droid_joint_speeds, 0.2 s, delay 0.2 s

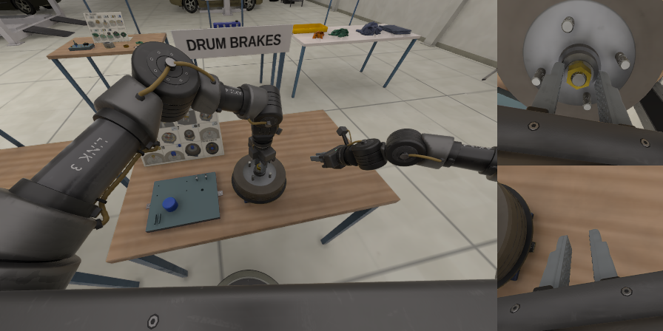R joints 85 61 -106 115 -28 -23 -82, 576 -289 136, 60 36 -72, 51 -86 0, 22. L joints 103 -15 -123 70 -59 23 -63, 540 -56 127, 0 0 -100, -87 -49 0, 36. Torso joints 822. Base. Head -1 51. Camera 126 -2 644, 63 -1 -78, -2 -100 0

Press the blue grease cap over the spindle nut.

[0.00, 0.00, 0.00, 0.00, 0.00, 0.00, 0.00, 0.80, 0.11, 0.04, 0.07, 0.08, -0.06, 0.05, 0.03, 0.67, 0.000, 0.000, 0.000, 0.00, 0.00, 0.00]
